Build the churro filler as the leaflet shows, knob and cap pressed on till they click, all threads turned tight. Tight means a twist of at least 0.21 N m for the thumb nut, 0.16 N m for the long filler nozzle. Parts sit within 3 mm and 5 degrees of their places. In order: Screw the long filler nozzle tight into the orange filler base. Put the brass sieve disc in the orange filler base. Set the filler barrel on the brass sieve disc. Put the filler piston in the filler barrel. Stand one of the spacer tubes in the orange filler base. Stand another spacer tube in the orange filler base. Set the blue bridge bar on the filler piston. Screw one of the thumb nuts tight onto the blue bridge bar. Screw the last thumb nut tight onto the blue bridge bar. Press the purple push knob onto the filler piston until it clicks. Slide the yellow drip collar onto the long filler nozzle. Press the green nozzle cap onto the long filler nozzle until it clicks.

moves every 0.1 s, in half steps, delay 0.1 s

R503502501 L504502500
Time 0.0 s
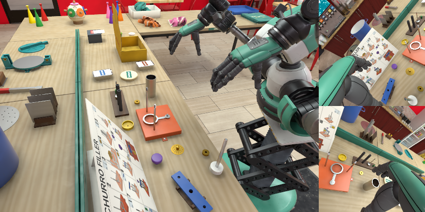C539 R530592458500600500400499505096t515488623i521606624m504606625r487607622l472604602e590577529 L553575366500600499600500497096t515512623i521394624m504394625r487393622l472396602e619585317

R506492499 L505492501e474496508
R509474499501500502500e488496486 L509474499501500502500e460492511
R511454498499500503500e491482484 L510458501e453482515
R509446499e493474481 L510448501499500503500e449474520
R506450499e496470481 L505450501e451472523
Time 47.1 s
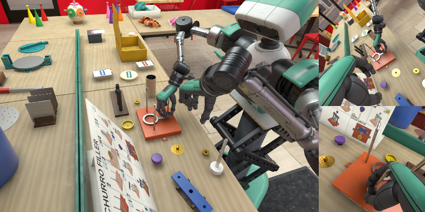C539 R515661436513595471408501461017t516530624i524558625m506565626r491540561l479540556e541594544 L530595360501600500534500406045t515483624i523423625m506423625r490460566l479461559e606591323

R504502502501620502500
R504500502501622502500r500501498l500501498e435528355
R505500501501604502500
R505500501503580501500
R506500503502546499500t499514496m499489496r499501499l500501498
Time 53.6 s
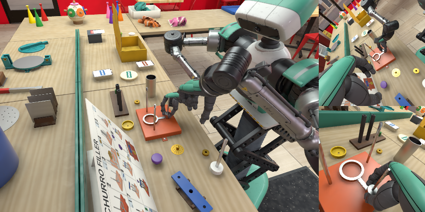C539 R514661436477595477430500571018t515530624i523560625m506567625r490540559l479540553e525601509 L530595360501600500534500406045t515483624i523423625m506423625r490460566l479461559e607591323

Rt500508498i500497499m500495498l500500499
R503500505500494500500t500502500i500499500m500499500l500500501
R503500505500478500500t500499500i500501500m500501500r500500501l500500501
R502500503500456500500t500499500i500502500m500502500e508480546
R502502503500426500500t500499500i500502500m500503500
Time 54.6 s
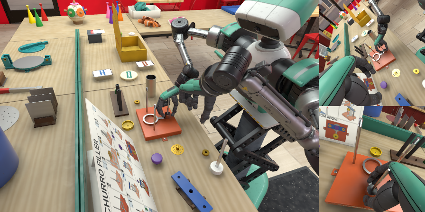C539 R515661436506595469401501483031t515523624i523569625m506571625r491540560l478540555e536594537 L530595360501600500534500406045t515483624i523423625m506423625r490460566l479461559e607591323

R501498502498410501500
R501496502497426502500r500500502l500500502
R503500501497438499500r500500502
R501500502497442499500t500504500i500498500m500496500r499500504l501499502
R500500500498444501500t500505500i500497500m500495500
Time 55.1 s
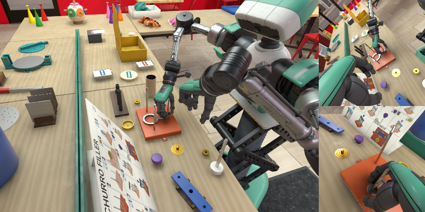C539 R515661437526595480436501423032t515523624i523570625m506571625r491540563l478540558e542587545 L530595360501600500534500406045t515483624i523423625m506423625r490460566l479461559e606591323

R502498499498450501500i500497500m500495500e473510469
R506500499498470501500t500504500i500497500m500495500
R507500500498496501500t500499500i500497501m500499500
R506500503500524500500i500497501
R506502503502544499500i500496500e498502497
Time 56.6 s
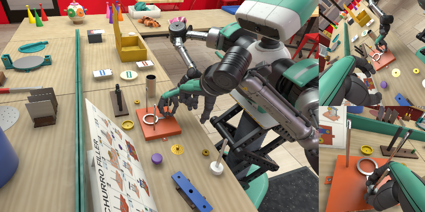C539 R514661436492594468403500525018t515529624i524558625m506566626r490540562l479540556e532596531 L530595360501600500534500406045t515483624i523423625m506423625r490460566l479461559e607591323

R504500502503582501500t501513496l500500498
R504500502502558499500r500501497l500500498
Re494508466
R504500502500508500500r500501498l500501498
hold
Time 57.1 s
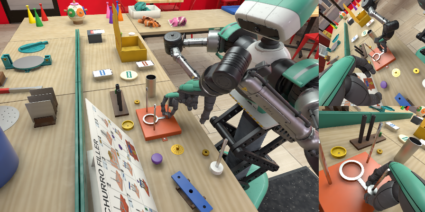C539 R514661436477595477429500570017t515529624i524558625m506566626r490540558l478540553e526602510 L530595360501600500534500406045t515483624i523423625m506423625r490460566l479461559e606591323

hold
R504500502t501508498i499497499m500494498
R504500502500496500500t500501500i500499500m500499500
R504500502500478500500t500499500i500501500m500501500l500500501
R504500502500456500500t500499500i500502500m500502500
R502502503500426500500t500498500i500502500m500502500e521472580
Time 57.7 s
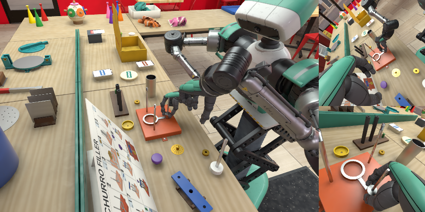C539 R514661436480595475422500563021t516528624i524559625m506567626r490541557l478541552e526601512 L530595360501600500534500406045t515483624i523423625m506423625r490460566l479461559e606591323

R504502502500408500500t500505499i499497499m500495498r500500509l501498507
R504498502500414500500t501516496i498492498m500490496r500500507l501499505
R504500502498434501500t502526491i497487495m499486494r500501502l501500501
R503500501498462501500t501528490i497485495m499486494r500500497
Rt500526490m499486494r500500497
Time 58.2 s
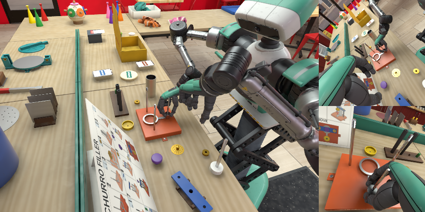C539 R514661436499595467400500503016t518531624i523558625m506565625r490541562l479540556e534596534 L530595360501600500534500406045t515483624i523423625m506423625r490460566l479461559e607591323

Ri498488495r500500497l500500498
R503500505500504500500m500485494l500500498
R503500505500522500500t498523491r500501497l500501498e482496473
R503500505500540500500
R503500505500550500500r500501498l500501498
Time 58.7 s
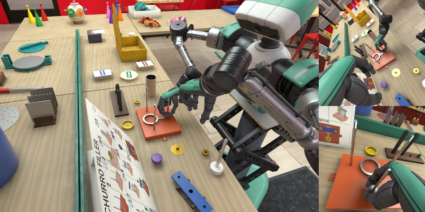C539 R514661435497594467400500509013t518533624i523556624m506565625r490541558l479541553e534596534 L530595360501600500534500406045t515483624i523423625m506423625r490460566l479461559e607591323

R503500505502550499500
R503500505502534499500
Rt497523490i498490496r499501499l500501499
hold
hold
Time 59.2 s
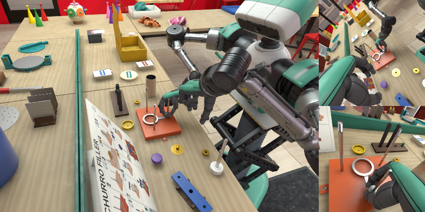C539 R514661435489595470406500535011t519534623i523554624m506565625r490542556l478542551e529598523 L529595359501600500534500406045t515483624i523423625m506423625r490460566l479461559e606591323

R505500509500524500500e490504471
R505498509500548500500e483510443
R506498506500560500500t495522491i499493497
R507498508500558500500
R507498508500538500500
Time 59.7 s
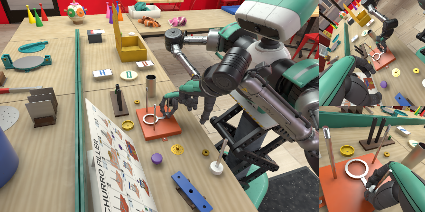C539 R513661435480594474422500562010t517534623i523553623m506565625r490543556l478542551e526600515 L529595359501600500534500406045t515483624i523423625m506423625r490460566l479461559e607591323

hold
Rt496522491i499496498m499484493
hold
Rt496517494i499497499m499488495
Rt498506499i500499500m500496499
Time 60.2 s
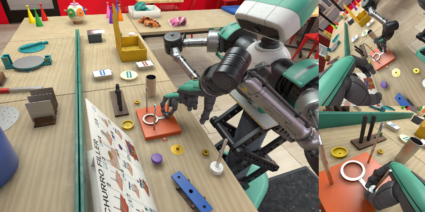C539 R513661435477594476429501570011t517534623i524553623m506565625r490543556l478542551e526602510 L529595360501600500534500406045t515483624i523423625m506423625r490460566l479461559e607591323

R507500508502498499500t500499500i500501500m500501500
R507500508502480499500m500501500
R506500506500456500500t499499499i500502499m500502499e508480546
R506502506500426500500t499499500i500502500m500502500e520470583
R506502506500406500500t496499501i500501502m500496500r500498510l501497509e535470605
R506500506500414500500t496499501i499504502m500495500
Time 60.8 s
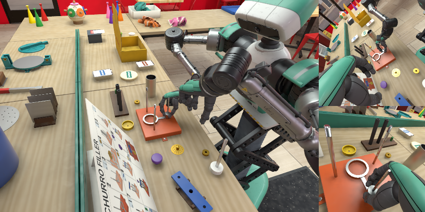C539 R514661435485595471412500547018t519530624i524557624m506568625r490543556l478542551e528599519 L530595360501600500534500406045t515483624i523423625m506423625r490460566l479461559e606591323

R505500504500434500500m500494499
R503500501498462501500t500512497i498495498m500495498r500500501l500500501
Rt502523493i498487496m500491496r500500497l500500497
Rt502527491i498486495m499489495l501500497
R504500502500504500500t501521493i498490496m500491496r500500497
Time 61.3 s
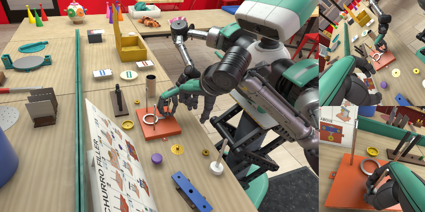C539 R514661436500594467400500500018t517529625i523559625m506566626r490541565l478539559e535596536 L530595360501600500534500406045t515483624i523423625m506423625r490460566l479461559e606591323

R504500502500520500500m500490496r500500497l501501498
R504500502500540500500t501522492i498490496m500489495l501500498e472504447
R504500502502550499500t502524491i498488496m499487495r500500497l500500498
R504500502502548499500i498488495r500501497l500500498
R504500502500532500500t502525490l500500498
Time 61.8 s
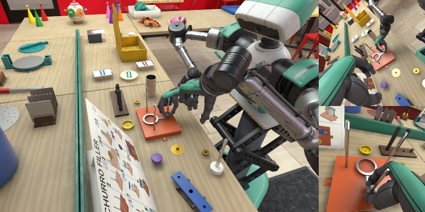C539 R514661436493594468403500523016t517531624i524558625m506566626r490540560l479540555e531596528 L530595360501600500534500406045t515483624i523423625m506423625r490460566l479461559e606591323

Rt500525490i498488495m500486494r500501498l500501498
Rm500485493r500501498l500501498
Rt496518493i498491497m500486494
R508504507502502499500t495514494i498490496m499486494r500501499l500501499
R507504505502522499500t495514494r500501499
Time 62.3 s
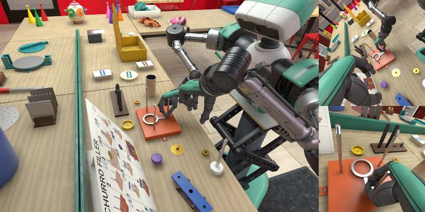C539 R513660435488594469407500536000t524544620i523554624m506564625r490542557l478541552e529598524 L529595360501600500534500406045t515483624i523423625m506423625r490460566l479461559e606591323

R509506504502544499500t495515493i498488495m500486494e482512441
R509506504502556499500m500486494
R511504503502554499500i497488496
R511504503502534499500t495516493
R510504501502514499500m499485494
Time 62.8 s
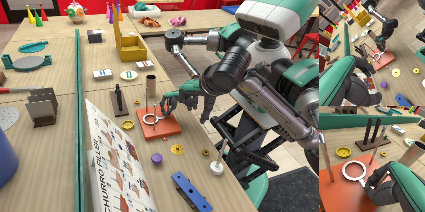C539 R513660436478594475425500566000t524544621i524554624m506563625r490543556l478541551e526601512 L529595360501600500534500406045t515483624i523423625m506423625r490460566l479461559e606591323

Ri497487495
Rt495517492
R510506501501498497500t495516492
Rt494508497i499494497m500490496r500499502l500500501
R510506501501494497500t492491501i501507499m501501498r500499504l501497503
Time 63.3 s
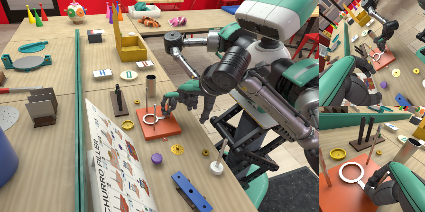C539 R513660436476594477430499571000t524545621i523554625m505562626r490543556l478541551e525602510 L529595360501600500534500406045t515483624i523423625m506423625r490460566l479461559e606591323

R510506501501476497500t491480503i501516500m501508499r500498508l501498507
R510506501501454497500t491477504i501515501m501508500
R509506504501424497500t489475504m501507501l500500504e521474580
R505506504500406500500t493493502i500496500m500498500r500500503l500500502e535470605
R502500503498412501500t499503500i500494500m500495500
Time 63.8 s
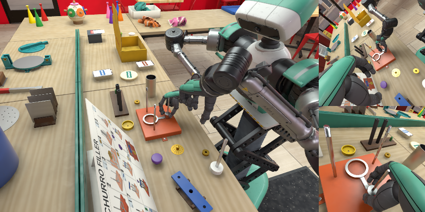C539 R514661436485595471412501547032t516524624i524570626m506571625r490540564l479539558e528599519 L530595360501600500534500406045t515483624i523423625m506423625r490460566l479461559e607591323

R504500502498432501500t501505500i500494500
R504500500500460500500t501502500i500494500m500495500
Ri500494500m500495500
Ri500494500m500500499
R505502501498504501500i500494500
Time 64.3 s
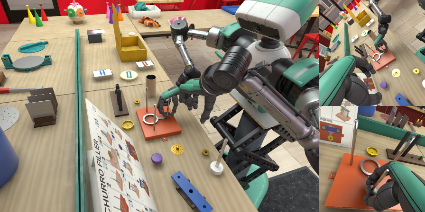C539 R514660436500595468400500500023t514526625i524560626m506565626r490540566l479539559e535596536 L530595360501600500534500406045t515483624i523423625m506423625r490460566l479461559e607591323

R505502501498520501500t501507499i499497499m500496499
R505502501500538500500t502517496i498493497m500490498r500500497l500500498e473506449
R504502500502548499500t502523493i497489495m499487496l501500497
R503502501503548501500t502523492i497487495m499486494r500500497
R504502502501532502500t502520493i498489496m499487495r500500497l501501497
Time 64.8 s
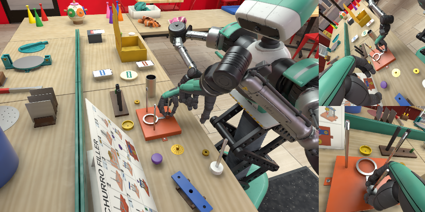C539 R514661436493594468403500522017t515529624i524557625m506565626r490540564l479539558e531597529 L530595360501600500534500406045t515483624i523423625m506423625r490460566l479461559e607591323

Rt500517494i499492496m500488495r500500497
Rt499519493i499492496m500487494r500500497l500500498
Rt499522492i498491496m499485494r500500497l500500498
R505500504500504500500t499524491i497490496m499484493l500500498
R505500504500522500500r500501497l500501498e489504469
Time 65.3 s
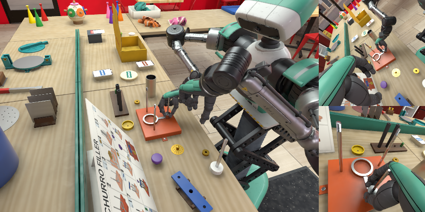C539 R514661435488594469407500536014t517531624i524555624m507564625r491540560l479540554e529598523 L530595360501600500534500406045t515483624i523423625m506423625r490460566l479461559e607591323

R505500504502544499500
R505500504502556499500l500501499
R506500503500554500500t498524491r499501499l500501499
R507500505500536500500e494512462
Ri499491497r499501499
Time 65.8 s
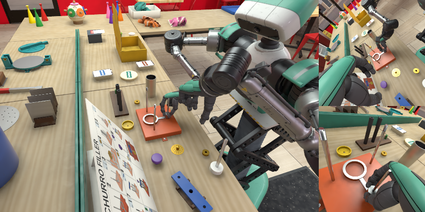C539 R513661435478594475425500566013t516531624i523555624m507564625r490541557l478541551e526602512 L529595360501600500534500406045t515483624i523423625m506423625r490460566l479461559e606591323

hold
hold
Rt498518494i498495498m499487495r500501500
R505500504500496500500t499506498i499498499m500495498r500501500
R506500506500480500500t500499500i500501500m500501500r500499500
